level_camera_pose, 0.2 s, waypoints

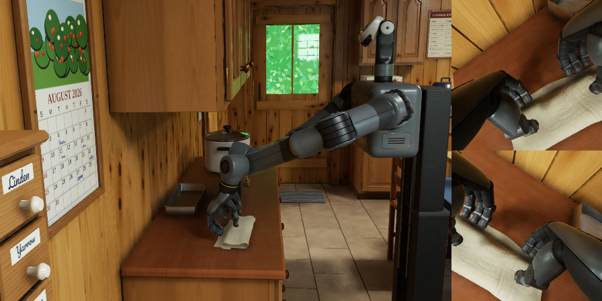R 11 565 1617, 34 92 -19, -92 36 11, 36, tips 17 20 124, 26 73 125, 6 73 125, -15 73 121. L -4 563 1497, 38 92 9, 92 -37 -12, 36, tips 17 -21 123, 26 -73 125, 6 -73 125, -15 -73 121. Base. Camera 1519, 0 20 98, 100 2 0
R503641654534592481408536511036t500500500i500500500m500500500r500500500 L499641624538592509592463488036t500500500i500500500m500500500r500500500 B500500500

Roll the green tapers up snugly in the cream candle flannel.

R507639654526595483405528511036t500499500 L503638623530595509595471486036r500501500
